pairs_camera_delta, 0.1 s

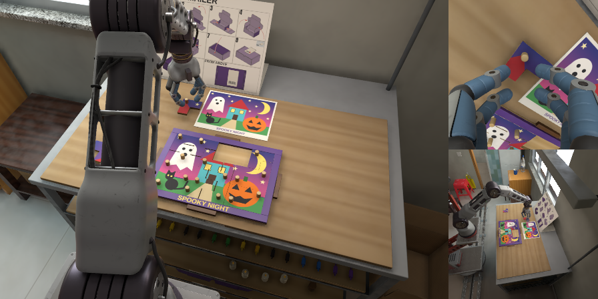R -119 -170 1069, 1 63 78, 91 -33 25, 32, tips 18 -24 147, 18 24 147, -18 23 146, -18 -24 146. Base. Camera 1677, -1 -63 -78

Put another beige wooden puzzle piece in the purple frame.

position x=-3 y=-2 z=+10 rotation rx=+0.5 ry=+1.7 rz=+2.2 grip=+1 thumb thumb_x=+0 thumb_y=+0 thumb_z=+0 index index_x=+0 index_y=+0 index_z=+0 middle middle_x=+0 middle_y=+0 middle_z=+0 ring ring_x=+0 ring_y=+0 ring_z=+0 | base forward=+0 left=+0 turn_left=+0.0
